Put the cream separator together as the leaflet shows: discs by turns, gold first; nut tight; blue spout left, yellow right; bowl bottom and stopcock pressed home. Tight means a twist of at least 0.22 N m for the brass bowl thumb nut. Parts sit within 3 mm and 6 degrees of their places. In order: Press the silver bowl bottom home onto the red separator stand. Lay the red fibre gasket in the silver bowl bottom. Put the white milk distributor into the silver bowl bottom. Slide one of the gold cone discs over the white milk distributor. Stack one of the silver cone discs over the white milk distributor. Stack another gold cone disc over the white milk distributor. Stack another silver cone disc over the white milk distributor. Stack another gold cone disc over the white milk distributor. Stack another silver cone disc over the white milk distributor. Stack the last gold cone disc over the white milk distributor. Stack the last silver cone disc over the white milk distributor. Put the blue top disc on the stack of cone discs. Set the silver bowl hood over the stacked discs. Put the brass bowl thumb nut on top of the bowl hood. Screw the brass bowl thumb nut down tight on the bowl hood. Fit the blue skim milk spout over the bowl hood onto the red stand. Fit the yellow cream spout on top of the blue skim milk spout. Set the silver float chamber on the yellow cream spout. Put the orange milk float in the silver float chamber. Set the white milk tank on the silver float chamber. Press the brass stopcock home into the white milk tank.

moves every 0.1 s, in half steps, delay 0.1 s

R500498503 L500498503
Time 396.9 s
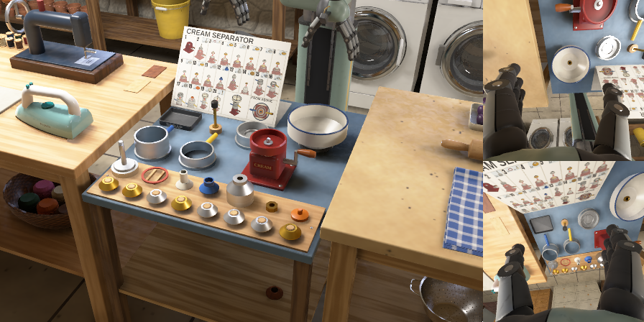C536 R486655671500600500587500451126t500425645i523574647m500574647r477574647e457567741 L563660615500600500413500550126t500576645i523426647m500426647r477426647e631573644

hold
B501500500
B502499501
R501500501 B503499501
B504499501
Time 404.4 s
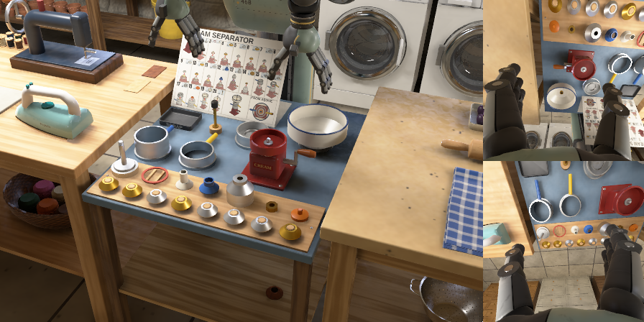C536 R453656611500600500593500463126t500425645i523574647m500574647r477574647e416567676 L536660565500600500407500538126t500576645i523426647m500426647r477426647e601573604

hold
hold
R500510500e502510496 L500510500e494510497
R500524500e502526496 L500524500e494526497
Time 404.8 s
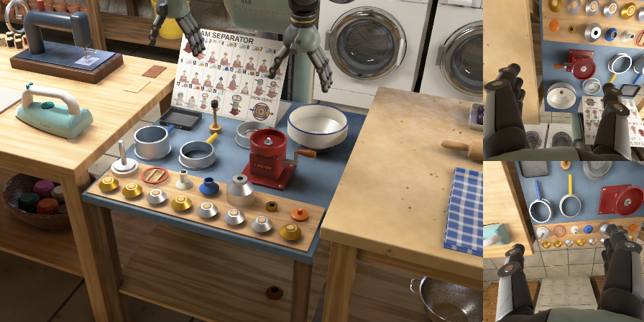C536 R453655612500600500593500463126t500425645i523574647m500574647r477574647e416568676 L537660566500600500407500538126t500576645i523426647m500426647r477426647e601574604

R500534503e502538496 L500534503e496538498
R500532503e501538499 L500532503e496536498
R501524504e501528499 L501524504e496528498
hold
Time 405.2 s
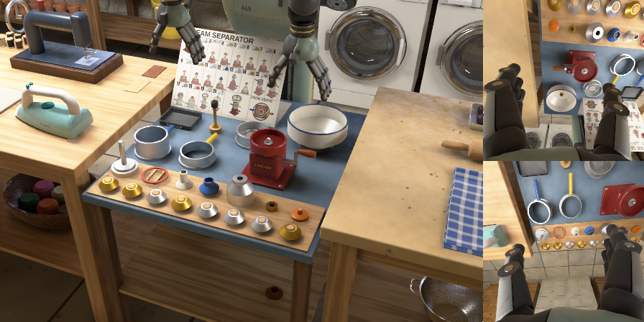C536 R453663611500600500593500463126t500425645i523574647m500574647r477574647e416576677 L537667565500600500407500538126t500576645i523426647m500426647r477426647e601581604

R500500503
hold
hold
hold
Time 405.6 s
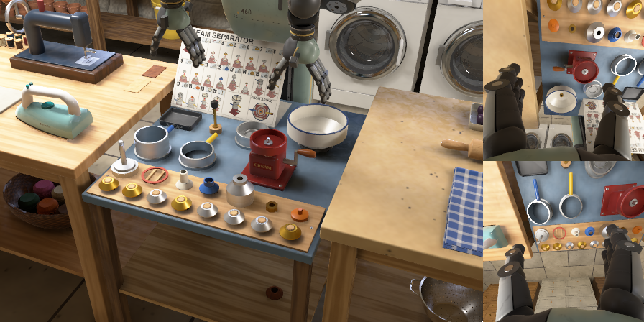C536 R453663612500600500593500463126t500425645i523574647m500574647r477574647e416576677 L537668566500600500407500538126t500576645i523426647m500426647r477426647e601581604

R490512498500494500500t500502500i500498500m500498500r500498500 L503510486500494500500t500497500i500503500m500503500r500503500
R479526495501486499500t500506500i500494500m500494500r500494500 L508522468500486500500t500494500i500506500m500506500r500506500
R465542489502480496500t500509500i500491500m500491500r500491500 L512536445500476500500t500491500i500509500m500509500r500509500
R452554484503474494500t500510500i500490500m500490500r500490500 L515546428500470500500t500490500i500509500m500509500r500509500
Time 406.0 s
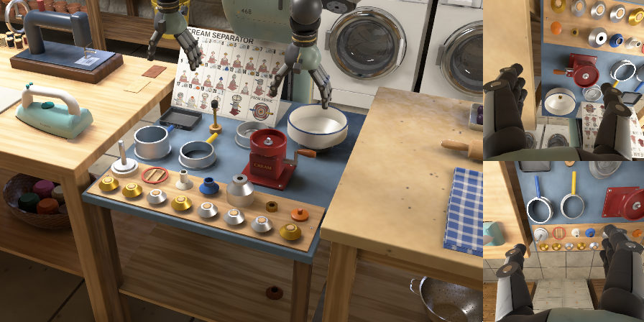C536 R449669610501600501596499472119t500430645i523567647m500567647r477567647e414578675 L538672559500600500404500528120t500570645i523433647m500433647r477433647e599585601

R444562481503468494500t500510500i500490500m500490500r500490500 L519554417500466500500t500490500i500510500m500510500r500510500
R443564482500466494500t500508499i500490499m500490499r500490499e470548476 L520554416499466499500t500492500i500510500m500510500r500510500
R443566485500466494500t500506499i500490499m500490499r500490499e464562476 L521556417499464499500t500494500i500511500m500511500r500511500
R444566484500468494500t500506500i500489500m500489500r500489500e470560476 L520554419497464500500t500494500i500511500m500511500r500511500
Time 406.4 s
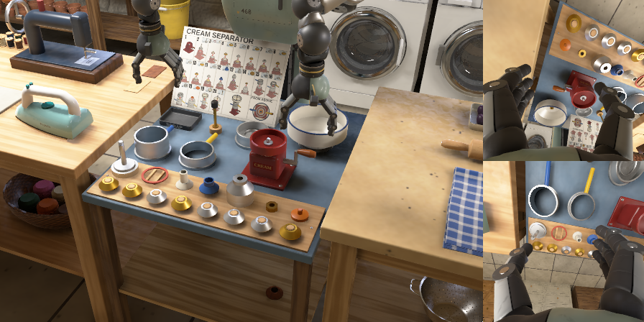C536 R437683605506600504600495496096t500441645i523554646m500554646r477554646e407588671 L542684540500600501400500503097t500560646i523445647m500445647r477445647e592593593

R443568482500466494500t500507500i500489500m500489500r500489500e475560474 L520556416497464500500t500494500i500511500m500511500r500511500e458566460
R444566481500466494500t500508500i500489500m500489500r500489500e481556474 L520554416499464499500t500493500i500504500m500504500r500504500
R445566482500468494500t500509500i500489500m500489500r500489500e484558474 L520554421500466500500t500492499i500504500m500504500r500504500
R443566482500466494500t500509499i500489500m500489500r500489500e487558474 L518546428497470500500t500491499i500503500m500503500r500503500
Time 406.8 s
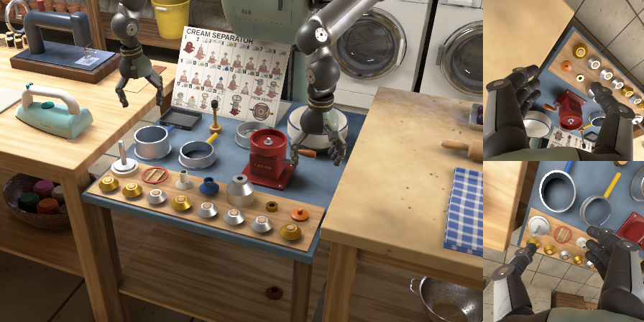C536 R424698601509599506597489521076t500448645i523541646m500541646r477541646e402601666 L546697521500600501403500475081t500553646i523454647m500454647r477454647e582607585

R444564484499466493500t500510499i500488500m500488500r500488500e494550473 L513532447497478500500t500498500
R444564484499466493500t500510500i500488500m500488500r500488500e497554470 L510520466497484500500t500483499i500511499m500511499r500511499
R448558485497470494500t500510500i500495500m500495500r500495500e501554469 L506508486t500499500i500501500m500501500r500501500
R454554486497472494500t500510500i500495500m500495500r500495500e504556469 Lt500498500
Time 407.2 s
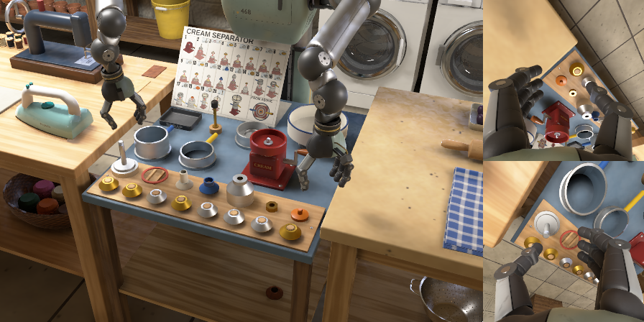C536 R413710597513599509590485542054t500457645i523529647m500529647r477529647e401609662 L548702512500600500407500464065t500544645i523461646m500461646r477461646e575614583

R466540490499480496500t500511500i500496500m500496500r500496500e508540473 Lt500502500
R479526495499486499500t500512500i500497500m500497500e509526478
R490510498t500510498i500494499m500494499r500494499
R499502501t500501500i500499500m500499500r500499500
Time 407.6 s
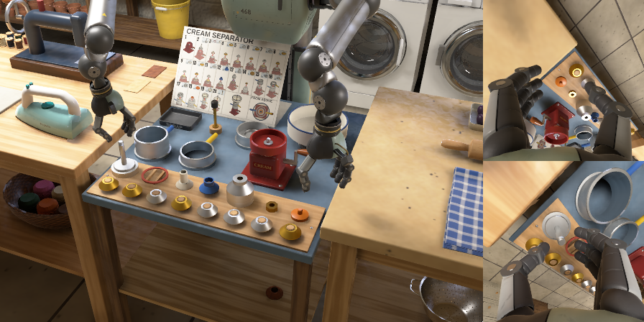C536 R406719595515598510582483554036t500471645i523525646m500525646r477524646e401618658 L548702512500600500407500464069t500544645i523457647m500457647r477457647e574614583

R501498501500500500500t500501500r500501500
R501498501t500506499i500498500m500498500r500498500
Rt500520494i500491498m500491498r500491498
Rt500501500i500501500m500501500r500501500
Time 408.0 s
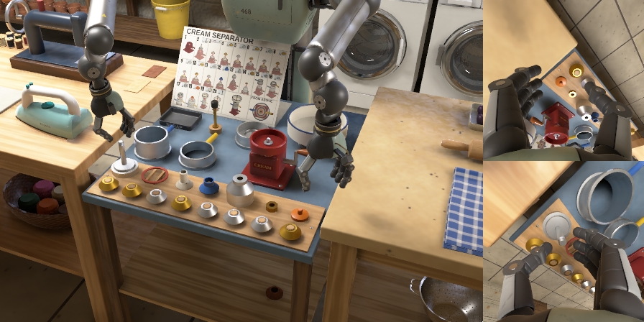C536 R406719594515598510582482554026t500478643i523521646m500521646r477521646e401618658 L548702512500600500407500464070t500544645i523457647m500457647r477457647e574614583

Ri500504501m500504501
R501496504
R503496506t500495502 L503498506
hold
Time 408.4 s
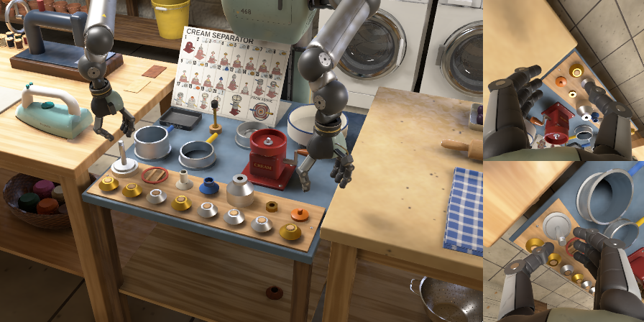C536 R406719595515598510582482554033t500474644i523524647m500524647r477524646e401618658 L548702512500600500407500464070t500544645i523457647m500457647r477457647e575614583

R501498501 L503498506
hold
hold
R507530496
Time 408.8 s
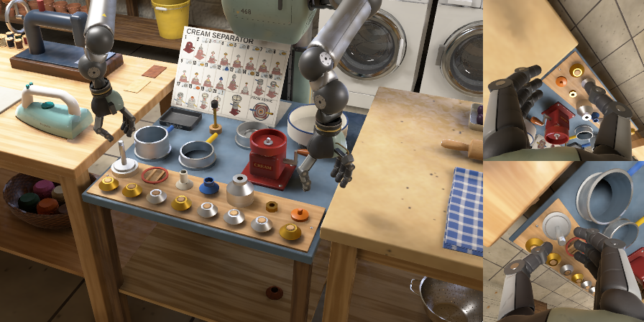C536 R406718595515598510582482554034t500473645i523525647m500525647r477524646e401618658 L549702512500600500407500464070t500544645i523457647m500457647r477457647e575614583

R512560492e508552476
R509570495e506562478
R501562499e506546483
R500554503
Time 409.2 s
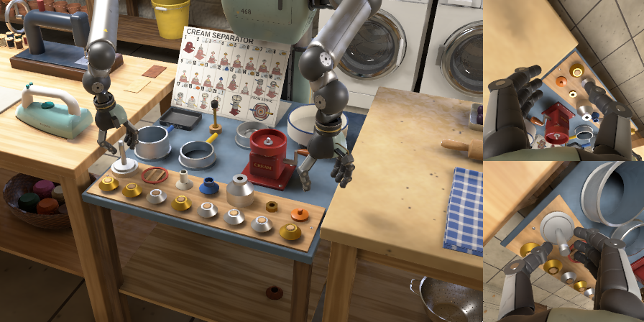C536 R408732593515598510582482554034t500473645i523525647m500525647r477524646e402628654 L548702512500600500407500464070t500544645i523457647m500457647r477457647e575614583

R501546504
R503534503
R503526503
R501514501
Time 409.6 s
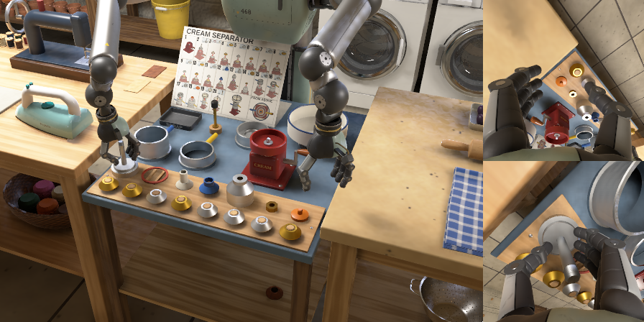C536 R408741593515598510582482554034t500473645i523525647m500525647r477524646e403633653 L549702512500600500407500464070t500544645i523457647m500457647r477457647e575614583

hold
hold
Rt500504500i500496500m500496500r500497501
Rt500505500i500495500m500495500r500496501
Rt500505500i500494500m500494500r500495500
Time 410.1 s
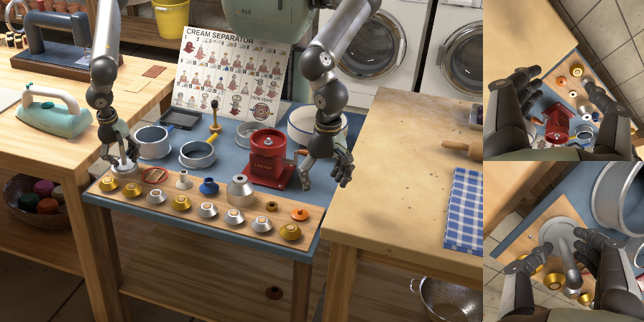C536 R408741593514599509583483554031t500475645i523523647m500523647r477523647e403634653 L549702512500600500407500464070t500544645i523457647m500457647r477457647e575614583

Rt500505500i500494500m500494500r500494500
Rt500505500i500494500m500494500r500494500
Rt500505500i500494500m500494500r500494500
Rt500505500i500494500m500494500r500494500
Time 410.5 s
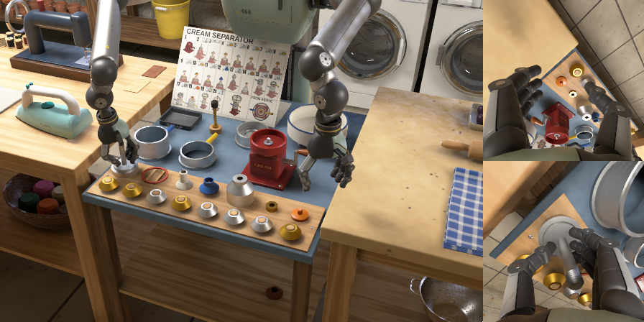C536 R408741593514598510582483554019t500480645i523516647m500516647r477517647e403634653 L549702512500600500407500464070t500544645i523457647m500457647r477457647e575614583

Rt500505500i500494500m500494500r500494500
Rt500505500i500494500m500499500r500494500
Rt500500499i500494500r500494500
Rt500499500i500494500r500494500
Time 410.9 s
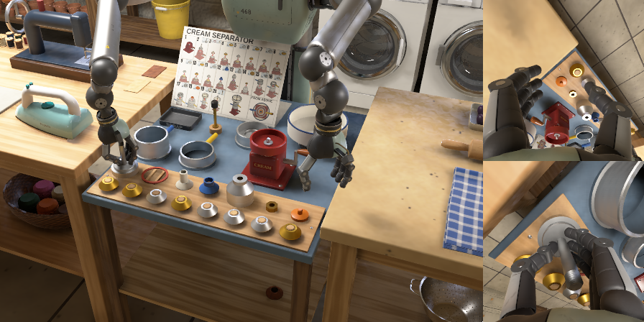C536 R408741593515598510582483554013t500483645i523509647m500514648r477510647e403634653 L549702512500600500407500464070t500544645i523457647m500457647r477457647e575614583

Rt500505498i500498499m500495498r500498499
Rt500512496i500497497m500492497r500497497
Rt500517493i500495496m500489496r500494496
Rt500518493i500494497m500488496
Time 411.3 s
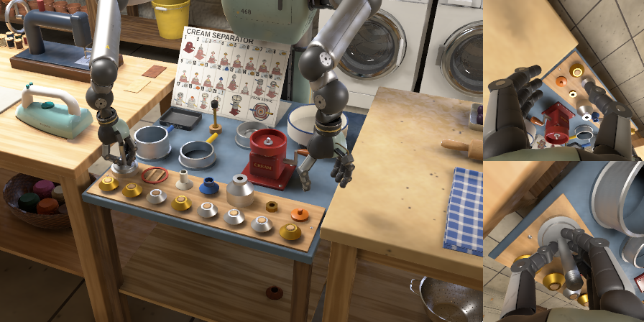C536 R408742593515598510582482554011t500485645i523504645m500514647r477505645e403634653 L549702512500600500407500464070t500544645i523457647m500457647r477457647e575614583

Rt500515493m500487495
Rt500514494m500485495
Rm500484494r500499500
Rr500499500
R501490501
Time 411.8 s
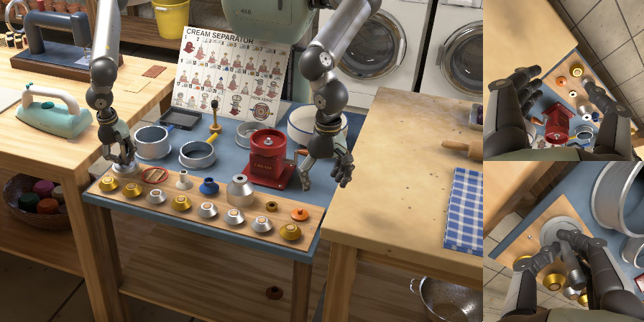C536 R408742593515598510582482554010t500487644i523499643m500515648r477500643e403634653 L549702512500600500407500464070t500544645i523457647m500457647r477457647e575614583

R501476501
R501458501
R504446502m500482493r500499500 L501498504
R521438502
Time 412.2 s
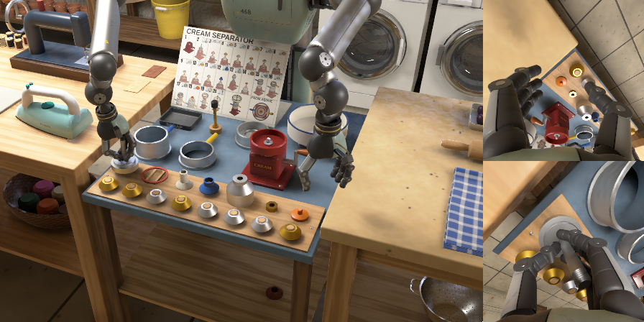C536 R408734593515598510582483554010t500488644i523499643m500516648r477500643e402629654 L548702512500600500407500464070t500544645i523457647m500457647r477457647e575614583

R548440502
R568446500
R578452501
R582456500
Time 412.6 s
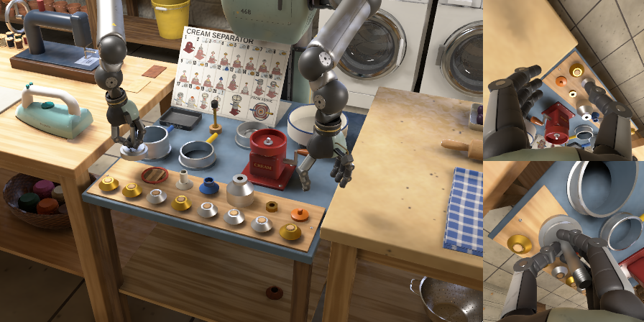C536 R419724593514599509582483554010t500488644i523499643m500516648r477499643e402625655 L548702512500600500407500464070t500544645i523457647m500457647r477457647e575614583

R582458500
R584456499
R582456500
R582456500e529470478
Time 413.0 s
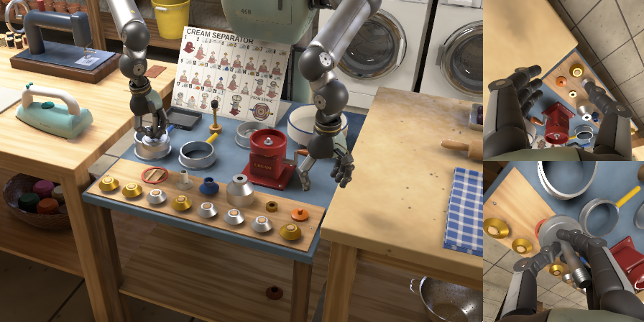C536 R439714593514599510582483554010t500488644i523499643m500516648r477499643e405620653 L548702512500600500407500464070t500544645i523457647m500457647r477457647e575614583

R582458500e533466477
R582458500e533474477
R582460503e535482476
R583462502e539480475
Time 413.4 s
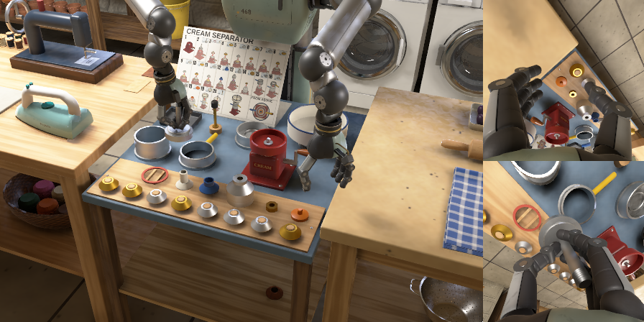C536 R457706592514599510582483554010t500488644i523499643m500516648r477499643e412613648 L549702512500600500407500464070t500544645i523457647m500457647r477457647e575614583

R586466499499500499500e546470473
R588472500e549472473
R588480500e551488469
R588486500e551500466
